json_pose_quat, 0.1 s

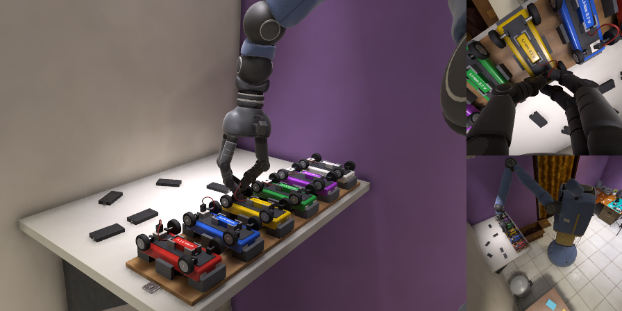R 306 -747 888, 8 11 -99, 96 27 11, 0, tips 0 -7 174, 15 16 179, -15 1 174. Base. Camera 356 109 1231, -4 -95 -31, -100 3 3
{"arm": {"position": [0.306, -0.747, 0.888], "rotation": [0.000, -0.601, -0.796, -0.071], "gripper": 0.000, "thumb": [0.000, -0.007, 0.174], "index": [0.015, 0.016, 0.179], "middle": [-0.015, 0.001, 0.174]}, "base": [0.000, 0.000, 0.000]}

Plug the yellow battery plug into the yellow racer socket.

{"arm": {"position": [0.308, -0.749, 0.887], "rotation": [-0.002, -0.601, -0.797, -0.069], "thumb": [0.000, 0.019, 0.158], "index": [0.015, -0.017, 0.163], "middle": [-0.015, -0.015, 0.165]}}
